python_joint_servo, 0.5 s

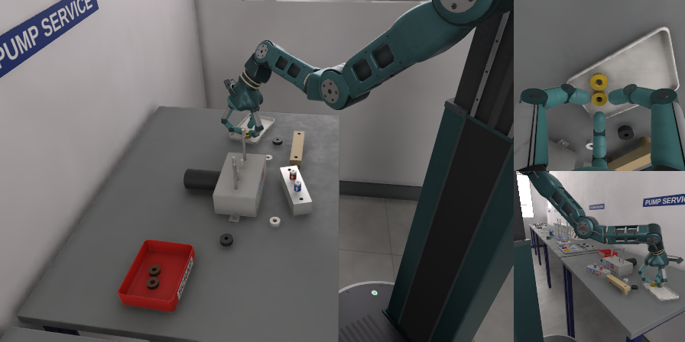R joints 79 37 57 35 -73 117, 237 -514 18, 0 0 -100, -93 36 0, 30, tips 0 -23 137, 20 11 137, -20 12 136. Torso joints 704. Base. Camera 643 434 687, -33 -71 -62, -90 44 -3
arm.servo_j([1.386, 0.643, 0.995, 0.609, -1.279, 2.047])
arm.gripper.move(0.030)
arm.move_thumb(0.000, -0.023, 0.137)
arm.move_index(0.020, 0.011, 0.137)
arm.move_middle(-0.020, 0.012, 0.136)
torso.move(0.704)
base.move(0.000, 0.000, 0.000)

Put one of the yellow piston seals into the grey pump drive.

arm.servo_j([1.381, 0.628, 1.008, 0.586, -1.242, 2.106])
arm.move_index(0.019, 0.011, 0.137)
